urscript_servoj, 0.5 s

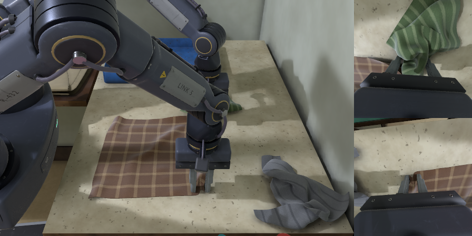R joints 3 52 11 91 -40 47 -49, 514 -156 13, 0 1 -100, -99 12 0, 21. L joints -3 61 10 74 -37 55 -64, 572 109 18, 0 0 -100, 99 -12 0, 65. Torso joints 490. Base. Camera 398 -712 611, 9 80 -59, 99 -11 0
servoj([0.0535, 0.9063, 0.1859, 1.5892, -0.7018, 0.8140, -0.8560]) # right
rq_move(207) # right
servoj([-0.0515, 1.0564, 0.1828, 1.2964, -0.6387, 0.9553, -1.1233]) # left
rq_move(105) # left
set_torso([0.490])
set_base([0.000, 0.000, 0.0000])

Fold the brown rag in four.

servoj([0.0559, 0.9109, 0.1835, 1.5876, -0.7002, 0.8132, -0.8528]) # right
rq_move(242) # right
servoj([-0.0516, 1.0569, 0.1830, 1.2954, -0.6385, 0.9563, -1.1236]) # left
